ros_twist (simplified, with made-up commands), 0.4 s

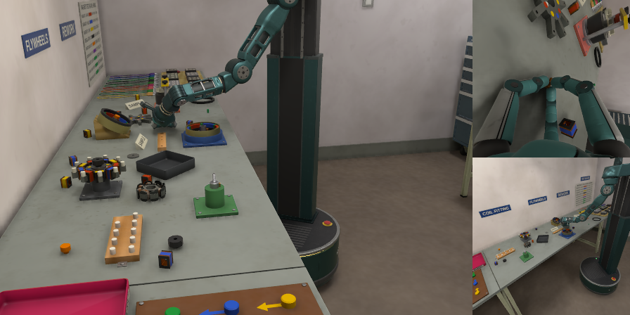R 294 -455 803, -72 -45 -53, -68 59 43, 7, tips 0 -13 151, 7 4 150, -12 7 152. Base. Camera 1907 550 1321, -87 -36 -34, -38 93 -2

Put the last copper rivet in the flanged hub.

twist: {linear: {x: -0.003, y: -0.001, z: 0.041}, angular: {x: 0.16, y: -0.26, z: -0.04}}
gripper: {position: 0.000}
thumb: {thumb_x: 0.000, thumb_y: 0.000, thumb_z: 0.000}
index: {index_x: 0.000, index_y: 0.000, index_z: 0.000}
middle: {middle_x: 0.000, middle_y: 0.000, middle_z: 0.000}
cmd_vel: {linear: {x: 0.000, y: 0.000}, angular: {z: 0.000}}
